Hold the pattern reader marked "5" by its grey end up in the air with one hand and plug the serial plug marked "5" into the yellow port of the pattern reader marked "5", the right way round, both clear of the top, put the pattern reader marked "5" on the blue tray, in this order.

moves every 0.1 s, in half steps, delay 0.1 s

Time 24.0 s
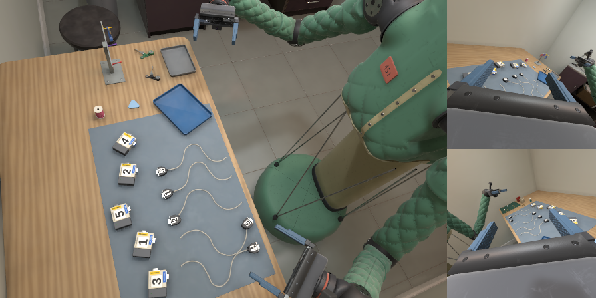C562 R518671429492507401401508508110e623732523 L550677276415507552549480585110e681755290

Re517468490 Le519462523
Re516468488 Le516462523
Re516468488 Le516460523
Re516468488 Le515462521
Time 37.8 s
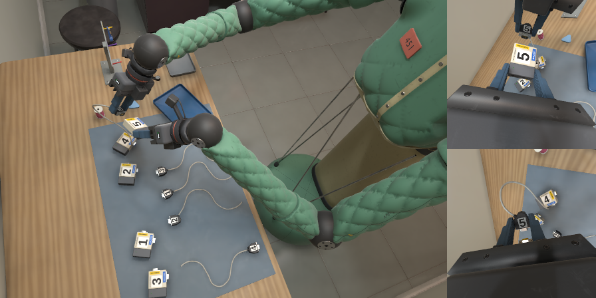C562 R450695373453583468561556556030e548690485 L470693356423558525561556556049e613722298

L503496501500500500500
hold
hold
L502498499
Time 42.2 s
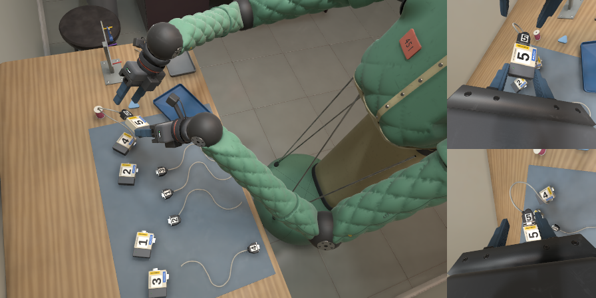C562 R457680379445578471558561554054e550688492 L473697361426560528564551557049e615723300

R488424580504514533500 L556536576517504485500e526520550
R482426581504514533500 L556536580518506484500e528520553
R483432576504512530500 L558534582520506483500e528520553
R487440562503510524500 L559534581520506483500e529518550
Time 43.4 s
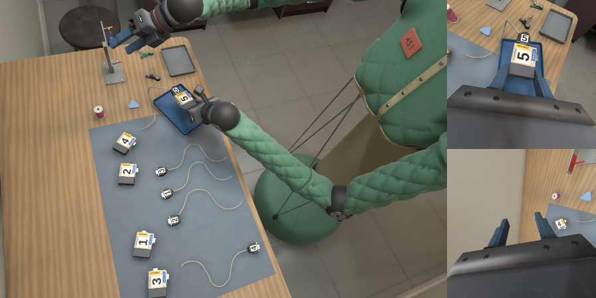C562 R453660401421558481544575549054e554682508 L503727405452565560580504560049e638734326

L506524501e499500503
L503510498
hold
L502498499
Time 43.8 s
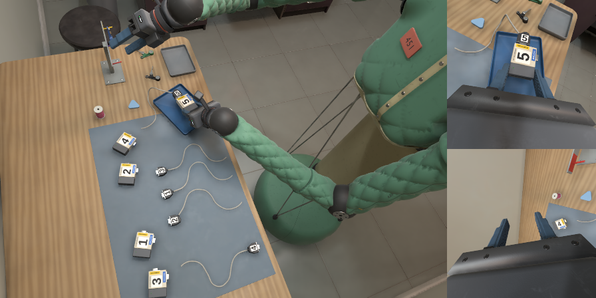C562 R453660401421558481544575549054e554682508 L503730405453564561580502560049e640735326

R503496501
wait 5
R503496498
hold
hold
L503504501
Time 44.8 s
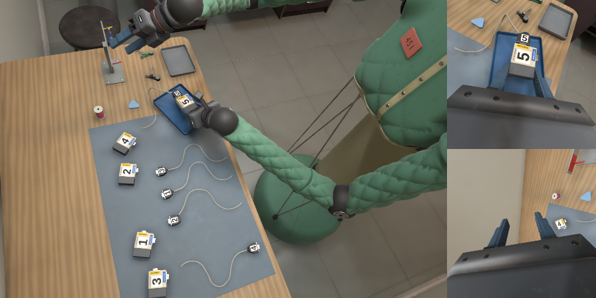C562 R453660401421558481544575549054e554682508 L503731405453564561580502560049e640735326

L503516501502500499500
L503532501
L502538499
L502530499
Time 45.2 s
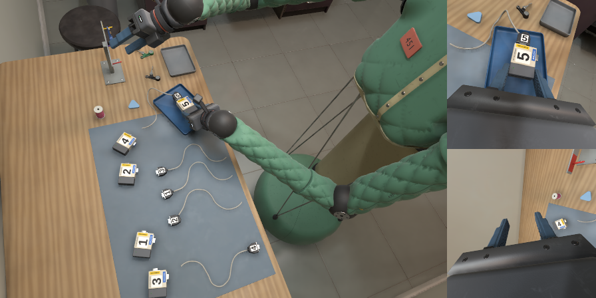C562 R453660401421558481544575549054e554682508 L503737405454564561580501560049e641735325

L502514499
L503504501
L503500501500502500517
hold
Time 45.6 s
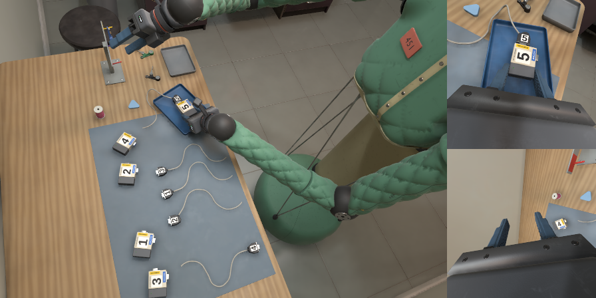C562 R453660401421558481544575549054e554682508 L503740406454564561580501560055e642735325

hold
L503498498
L503494498
L504480495e492498510
L506460491
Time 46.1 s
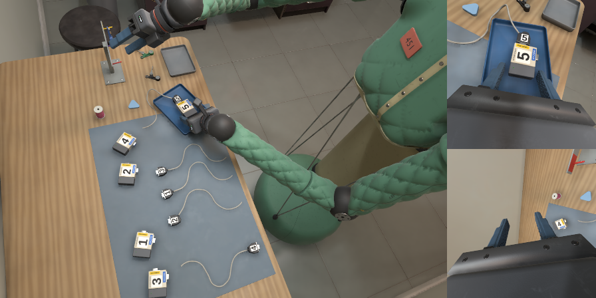C562 R453660401421558481544575549054e554682508 L503739405454564561580501559066e642735325

L514436484
L519418477
L521410473e480494491
L521410473e478494495
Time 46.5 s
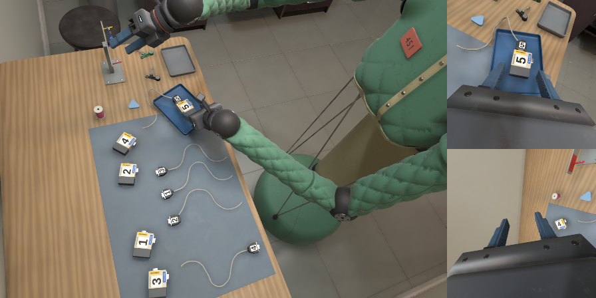C562 R453660401421558481544575549054e554682508 L506725402454564561580501559066e640735323

L519426477e478494495
L515440482
L512460488
L507474493
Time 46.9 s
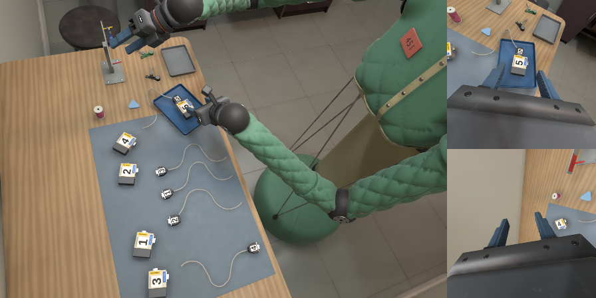C562 R453660401421558481544575549054e555682508 L509711398454564561580501559066e638734321

hold
hold
hold
hold
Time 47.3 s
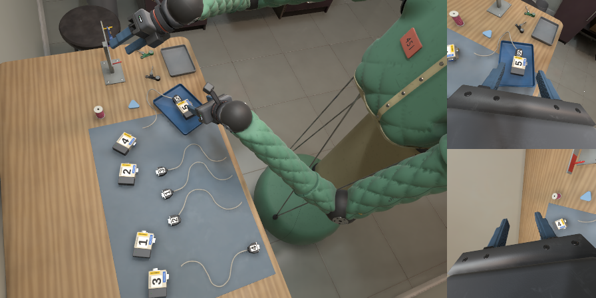C562 R453660401421558481544575549054e555682508 L510710397454564561580501559066e637734321

hold
hold
hold
hold
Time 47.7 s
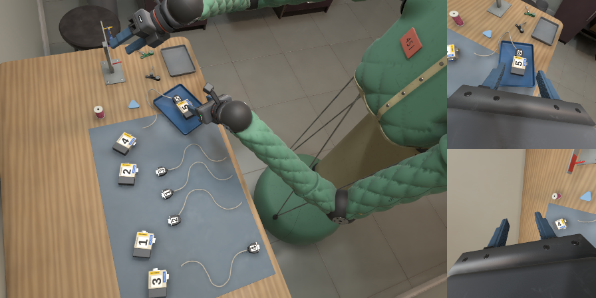C562 R453660401421558481544575549054e555682508 L510710397454564561580501559066e637734321

hold
hold
hold
hold
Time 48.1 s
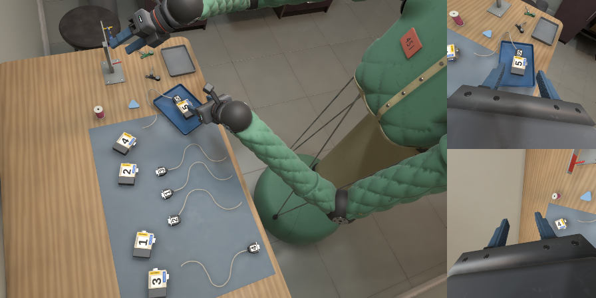C562 R453660401421558481544575549054e555682508 L510710397454564561580501559066e637734321

done
